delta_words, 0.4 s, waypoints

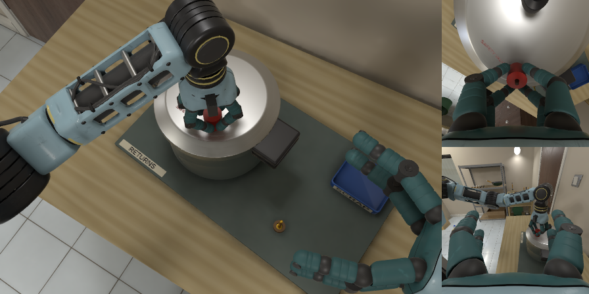R 93 371 98, -86 7 51, 51 4 86, 112, tips 19 -66 131, 19 66 131, -19 66 131, -19 -66 131. L -43 594 315, 0 100 0, 98 0 19, 18, tips 19 18 131, 19 -16 131, -19 -7 130, -19 11 130. Base. Camera 807, -4 92 40, 100 5 0

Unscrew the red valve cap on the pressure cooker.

R right 0 tipaway 0 L away 1 close 18t499494498i500516495m500512496r500488497 B500500500
